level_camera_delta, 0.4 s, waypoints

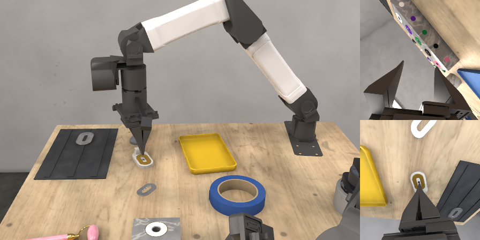R -88 469 834, -1 100 3, -91 0 -41, 0. L 53 386 355, -84 42 33, 2 64 -77, 75. Camera 504, 0 42 91, 100 0 0

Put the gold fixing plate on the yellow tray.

R500510504500500500501 L500500500
